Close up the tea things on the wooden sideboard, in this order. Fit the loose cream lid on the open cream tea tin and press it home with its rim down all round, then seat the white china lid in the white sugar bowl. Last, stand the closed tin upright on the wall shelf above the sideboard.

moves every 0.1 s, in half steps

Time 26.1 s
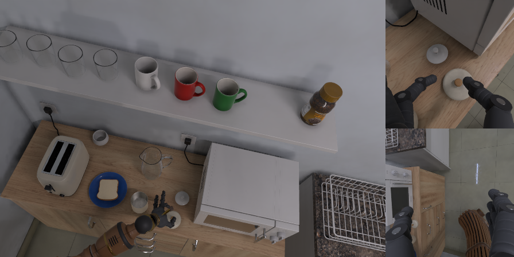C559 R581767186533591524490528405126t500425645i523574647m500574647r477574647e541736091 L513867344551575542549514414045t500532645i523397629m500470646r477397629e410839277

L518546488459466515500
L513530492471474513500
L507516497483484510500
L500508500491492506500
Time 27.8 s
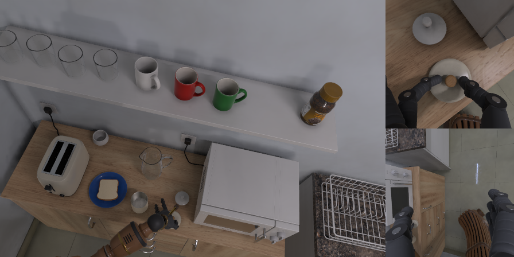C559 R581767186533591524490528405126t500425645i523574647m500574647r477574647e541736091 L516884342535588531566500425027t500524645i523397629m500479646r477397629e425840276

Lt500496500m500505500
Lt500496500m500505500
Lt500496500m500505500
Lt500501500m500505500
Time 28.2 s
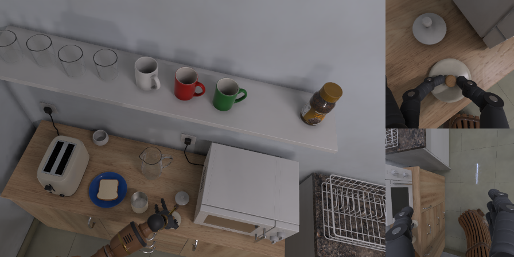C559 R581767186533591524490528405126t500425645i523574647m500574647r477574647e542736092 L516884342535588531566500425018t500520645i523397629m500484647r477397629e425840276

Lt500495498i500501501m500508497r500501501
Lt500489496i500505504m500516492r500505504
Lt500483494i500506505m500522489r500506505
Lt500484494i500506505r500506505
L500498500t500484494i500506505m500521490r500506505
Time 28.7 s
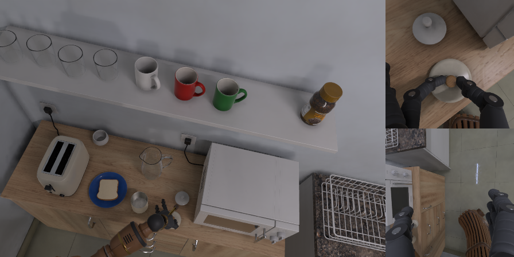C559 R581767186533591524490528405126t500425645i523574647m500574647r477574647e542736092 L516884342535588531566500425015t500519644i523403633m500487646r477403633e424840276

L500486500i500506505r500506505
L498470499i500507505r500507505
L495446496i500507504r500507504
L491426496500498500500i500507504r500507504
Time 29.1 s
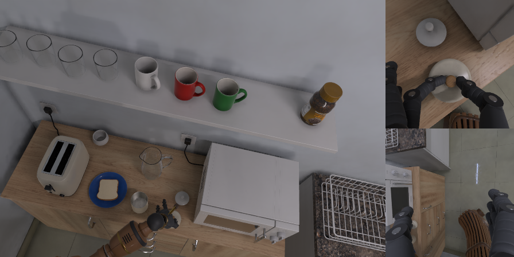C559 R581767186533591524490528405126t500425645i523574647m500574647r477574647e542736092 L516877341535588531566500425015t500519644i523410639m500487646r477410639e424840277

L474414491500492500500i500507504r500507504
L453414490500488500500i500507504r500507504
L431428500500482500500i500507504r500507504
L414444509499474502500
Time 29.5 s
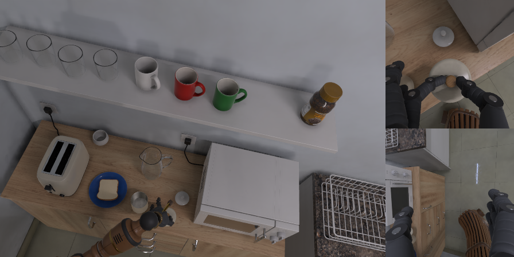C559 R582767186533591524490528405126t500425645i523574647m500574647r477574647e542736092 L506859340533588534573500431015t500519644i523418644m500487646r477418644e417839281

L407458516499472502500
L409468520500472500500
L417478519500474500500
L432486515499478502500
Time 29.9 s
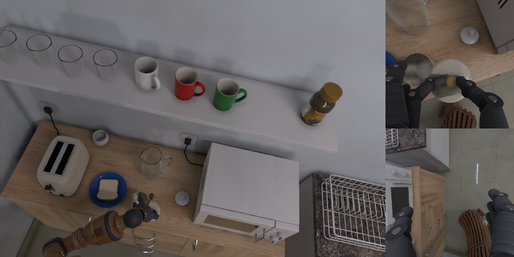C559 R581767186533591524490528405126t500425645i523574647m500574647r477574647e542736092 L488852343526588540584500446015t500519644i523421645m500487646r477421645e395830295

L453494510499484502500
L471498506500490500500
L488498503
hold
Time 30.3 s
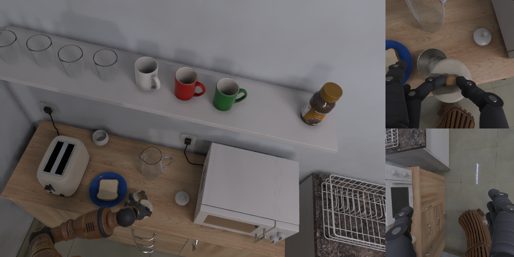C559 R581767186533591524490528405126t500425645i523574647m500574647r477574647e542736092 L479851345521588542589500455015t500519644i523421645m500487646r477421645e386822302

hold
L496500509
L490500520
L481500536
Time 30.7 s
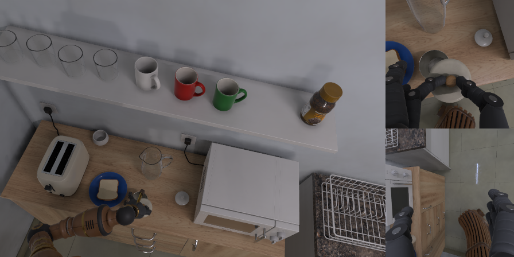C559 R581767186533591524490528405126t500425645i523574647m500574647r477574647e542736092 L478851347521588542589500455015t500519644i523421645m500487646r477421645e384819305

L476502550
L475512551
L478520544
L487524525
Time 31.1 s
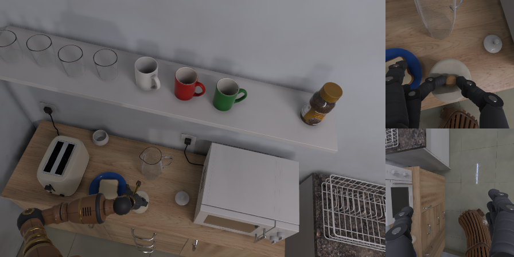C559 R581767186533591524490528405126t500425645i523574647m500574647r477574647e542736092 L473854358521588542589500455015t500519644i523421645m500487646r477421645e377805316

L495522506
L500520500
L501518498
L500516500
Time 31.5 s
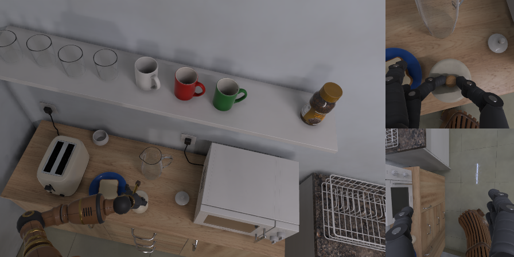C559 R581767186533591524490528405126t500425645i523574647m500574647r477574647e542736092 L472858359521588542589500455015t500519644i523421645m500487646r477421645e377808313

L500516500
L500518500
L498516499
L498516499
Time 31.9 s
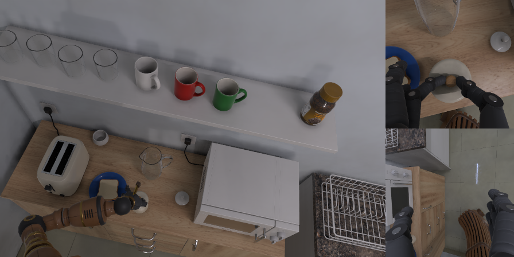C559 R581767186533591524490528405126t500425645i523574647m500574647r477574647e542736092 L473862359521588542589500455015t500519644i523421645m500486646r477421645e378811310

L498516499
L498514499
hold
L497508500
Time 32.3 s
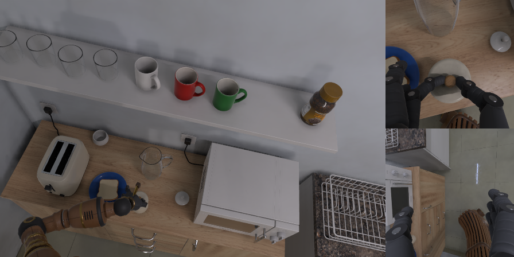C559 R581767185533591524490529405126t500425645i523574647m500574647r477574647e542736092 L473863359522588543589500455015t500518644i523421645m500485646r477421645e378812309

L497504500
hold
hold
L497504500t500489496m500517493
L499502502t500496499m500506498
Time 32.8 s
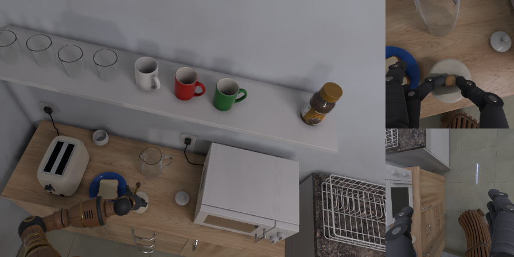C559 R581767185533591524490528405126t500425645i523574647m500574647r477574647e542736092 L473863359522588542589500455015t500518644i523421645m500486646r477421645e378812310

Lt500501500m500499500
Lt500502500m500498500
Lt500503500m500497500
Lt500504500m500496500
Lt500514500i500489494m500485500r500489494
L498498499t500517500i500486492m500485500r500486492
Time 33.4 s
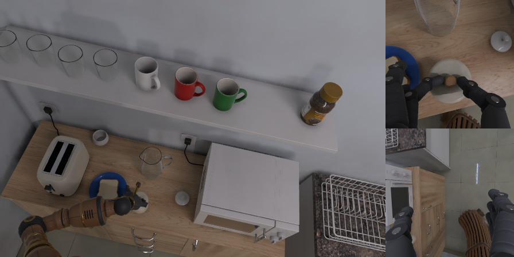C559 R581767186533591524490528405126t500425645i523574647m500574647r477574647e542736092 L473863359521588542589500455022t500522644i523421645m500482646r477421645e378812310

L498488499500500503500t500511501i500486492m500485501r500486492
L504474501502500504500t500503501i500489492m500494501r500489492
L524462505503504500500i500491493m500499500r500491493
L547460510504508495500i500492493m500502500r500492493
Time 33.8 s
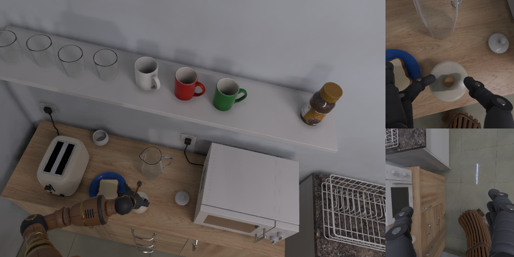C559 R581767186533591524490528405126t500425645i523574647m500574647r477574647e542736092 L475858360521588543589501454049t500534645i523404634m500467647r477404634e380812312

L573480516505514494500t500499500i500494495r500494495
L592504520505518494500
L599520520507520493500
L595528519509518494500
